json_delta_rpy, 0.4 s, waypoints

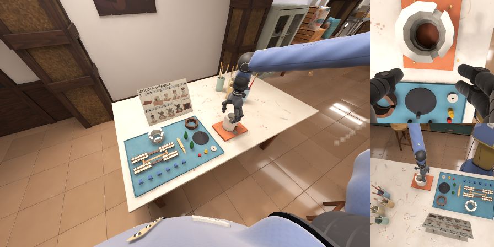R 741 -344 189, 0 -1 -100, -92 -40 0, 88, tips 0 -59 176, 15 51 178, -15 51 178. Base. Head -3 47. Camera 136 -11 783, 68 -3 -74, -5 -100 0

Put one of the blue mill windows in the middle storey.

{"arm": {"position": {"x": -41.1, "y": 57.3, "z": 3.2}, "rotation": {"roll": 0.1, "pitch": 0.3, "yaw": 0.0}, "grip": 0.37, "thumb": {"thumb_x": 0.0, "thumb_y": 15.7, "thumb_z": -6.5}, "index": {"index_x": 0.0, "index_y": -19.9, "index_z": -17.9}, "middle": {"middle_x": 0.0, "middle_y": -20.0, "middle_z": -17.9}}, "head": {"pan": 0.2, "tilt": 0.0}}
